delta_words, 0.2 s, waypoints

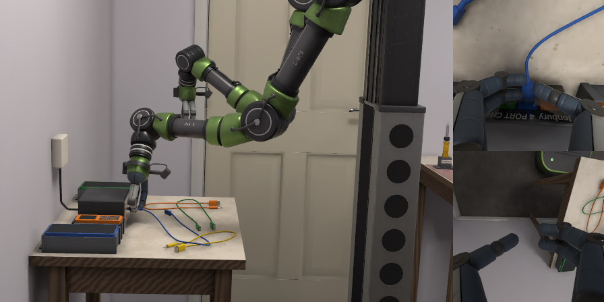R -122 335 2328, 3 98 -17, 20 -17 -96, 25, tips 0 -22 129, 12 20 131, -12 20 131. L -229 494 1824, -7 100 7, -9 6 -99, 9, tips 0 14 128, 12 -11 130, -12 -13 130. Base. Camera 1347, 1 17 98, 100 -3 0

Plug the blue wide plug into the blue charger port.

R left 1 open 1t500500500i500500500m500500499 L left 6 up 1 tipaway 0 close 9t500495498i500504498m500506497 B500500500
